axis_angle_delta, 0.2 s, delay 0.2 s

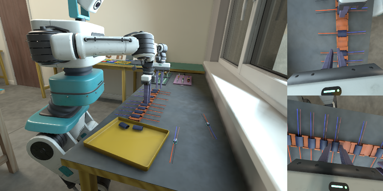R 377 149 23, 0 0 -100, 28 96 0, 36. L 461 310 66, -2 -10 -99, -98 17 0, 17. Base. Camera 349 -743 378, 1 94 -34, 100 1 3

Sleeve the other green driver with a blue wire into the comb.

right position: 0.2 -0.1 2.6; rotation: 0.01 0.00 -1.00 0.5
left position: 0.0 0.0 0.0
base: 0.0 0.0 0.0
